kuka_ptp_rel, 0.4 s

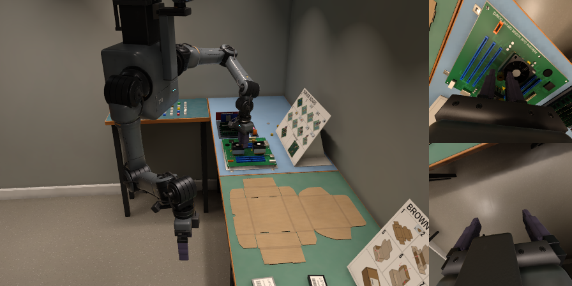R joints -3 -5 39 121 -5 -115 -48, 313 -447 99, 0 0 -100, 24 -97 0, 94. L joints 74 68 -101 121 -70 -19 -172, 335 325 85, 0 0 -100, -73 68 0, 24. Torso joints 497. Base. Camera 656 -1265 897, -25 86 -45, 96 28 -1

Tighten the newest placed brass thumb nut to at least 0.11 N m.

L: PTP_REL {A1 -1.33, A2 0.12, A3 1.59, A4 -0.03, A5 -0.49, A6 -0.23, A7 18.32}
L: GRIP(29.4)
